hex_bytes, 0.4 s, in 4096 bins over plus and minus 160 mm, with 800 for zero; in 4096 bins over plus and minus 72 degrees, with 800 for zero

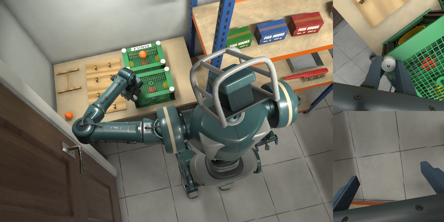R 530 1770 497, 31 92 -23, -93 24 -28, 110. L -228 1289 625, 0 100 0, 60 0 80, 24. Base. Camera 2205, -5 92 39, 100 5 0

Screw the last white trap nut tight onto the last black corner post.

8008008008008008000008038028048017FFDB6CF1800800800
